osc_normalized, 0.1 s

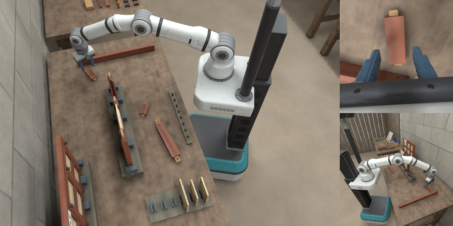R 799 9 76, 0 0 -100, 68 73 0, 50. Base. Camera 138 1111 1334, 9 -56 -82, -99 -16 0

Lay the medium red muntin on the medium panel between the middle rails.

[0.001, 0.000, -0.043, 0.000, 0.000, 0.000, 0.10, 0.000, 0.000, 0.000]
